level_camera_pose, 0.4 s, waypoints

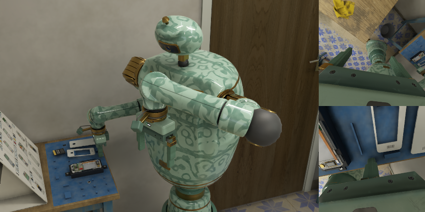R -286 1062 1583, 0 100 0, -31 0 95, 0. L -15 638 952, 0 100 0, -69 0 72, 110. Base. Camera 1074, 0 45 89, 100 1 0
R428765646500600500469500595000 L496660488500600500431500572110 B500500500

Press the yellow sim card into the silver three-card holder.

R430766646500600500471500596000
